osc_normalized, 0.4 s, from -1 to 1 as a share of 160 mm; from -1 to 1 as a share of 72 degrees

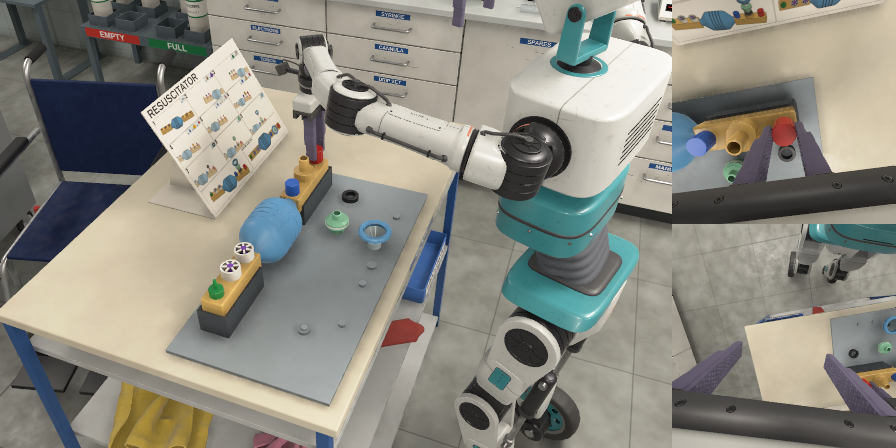R 405 -211 404, 0 0 -100, 0 100 0, 128. L 595 144 124, 0 0 -100, 28 -96 0, 35. Base. Camera -293 1119 984, 50 -59 -64, -77 -64 -1

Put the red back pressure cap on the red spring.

[0.000, 0.000, 0.000, 0.000, 0.000, 0.000, -1.00, 0.002, -0.003, -0.002, 0.001, 0.000, -0.697, 0.54, 0.000, 0.000, 0.000]
